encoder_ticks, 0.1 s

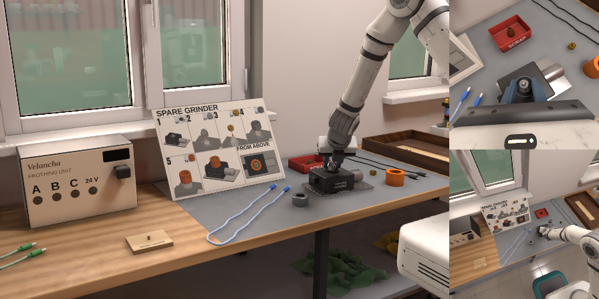R joints -4 36 119 -113 23 -37, 639 -37 86, 55 -32 -77, -50 -86 0, 31. Torso joints 487. Base. Camera -434 893 525, 86 -44 -27, -46 -89 -2
2000,2461,3400,760,2309,1626,31,487,0,0,2048

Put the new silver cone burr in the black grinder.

1998,2464,3395,784,2309,1607,51,487,0,0,2048
